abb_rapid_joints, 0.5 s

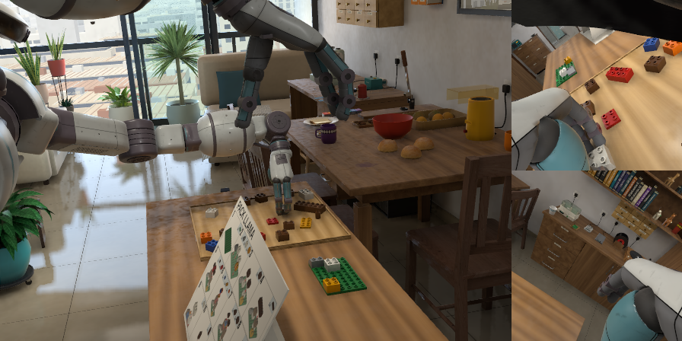R joints 19 123 23 118 103 -59 43, 600 -348 509, 0 0 -100, 100 0 0, 119, tips 21 -14 152, 30 130 154, 6 130 155. L joints 78 47 -46 53 99 -93 -95, 768 487 35, 0 -1 -100, 5 100 -1, 26, tips 22 -35 153, 33 -82 154, 9 -81 155. Torso joints 485. Base. Camera 391 -1149 684, 17 94 -30, 98 -21 -7
T_ROB_R: MoveAbsJ [18.5,123.2,22.7,118.3,103.3,-59.3,42.7], vmax, fine, tool0;
T_ROB_R: g_MoveTo 119.0;
T_ROB_R: Set_thumb [21.3,-13.6,151.9];
T_ROB_R: Set_index [29.9,129.6,153.6];
T_ROB_R: Set_middle [5.7,130.3,154.5];
T_ROB_L: MoveAbsJ [78.2,47.3,-46.3,52.5,99.1,-93.2,-95.3], vmax, fine, tool0;
T_ROB_L: g_MoveTo 26.3;
T_ROB_L: Set_thumb [21.9,-35.2,152.6];
T_ROB_L: Set_index [33.4,-82.5,154.3];
T_ROB_L: Set_middle [9.0,-81.4,154.6];
Set_torso [485.1];
Set_base [0.0,0.0,0.0];

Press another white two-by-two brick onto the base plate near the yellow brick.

T_ROB_R: MoveAbsJ [18.7,123.1,22.7,118.4,103.2,-59.4,42.7], vmax, fine, tool0;
T_ROB_R: Set_thumb [21.2,-13.5,151.9];
T_ROB_L: MoveAbsJ [77.3,49.2,-44.7,59.1,99.6,-91.1,-86.9], vmax, fine, tool0;
T_ROB_L: g_MoveTo 10.7;
T_ROB_L: Set_thumb [23.5,-60.0,144.7];
T_ROB_L: Set_index [31.8,-69.0,150.4];
T_ROB_L: Set_middle [8.2,-67.4,148.6];
Set_base [0.0,-0.1,0.0];
